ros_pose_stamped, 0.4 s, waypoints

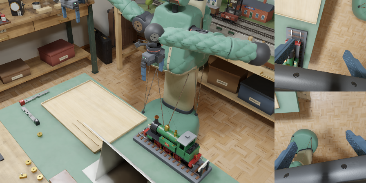R 558 -450 330, 0 0 -100, 0 -100 0, 110. L 704 274 285, 1 0 -100, -99 13 0, 110. Base. Camera 1679 924 1047, -64 -49 -60, -61 79 1
right_pose: {position: {x: 0.5581, y: -0.4501, z: 0.3297}, orientation: {x: -1.000, y: 0.000, z: 0.001, w: 0.001}}
right_gripper: {position: 0.1100}
left_pose: {position: {x: 0.7043, y: 0.2739, z: 0.2851}, orientation: {x: -0.660, y: 0.751, z: -0.001, w: 0.003}}
left_gripper: {position: 0.1098}
base: {forward: 0.0000, left: 0.0000, turn_left: 0.000}

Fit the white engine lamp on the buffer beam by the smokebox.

right_pose: {position: {x: 0.5585, y: -0.4490, z: 0.3301}, orientation: {x: -1.000, y: 0.000, z: 0.001, w: 0.000}}
left_pose: {position: {x: 0.7001, y: 0.2709, z: 0.2848}, orientation: {x: -0.662, y: 0.749, z: 0.000, w: -0.001}}
left_gripper: {position: 0.1100}
base: {forward: -0.0002, left: -0.0007, turn_left: 0.000}
